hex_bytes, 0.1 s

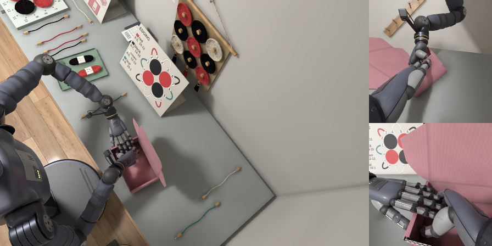R -85 1338 322, -24 79 56, 92 0 39, 62, tips 16 7 124, 21 84 126, 4 84 125, -13 85 122, -28 87 109. L -119 1355 376, 24 91 -33, -38 40 83, 30, tips 55 -103 76, 27 -145 95, 4 -152 104, -18 -146 97, -40 -122 86. Camera 2169, 16 93 34, 99 -17 0

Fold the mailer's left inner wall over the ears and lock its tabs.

7F48057F18008008004507FD8148008008008008008008008008008008008008008037E87E68297FE7FBD857FA7F17FD80080D80F8008008007F4807806800800800
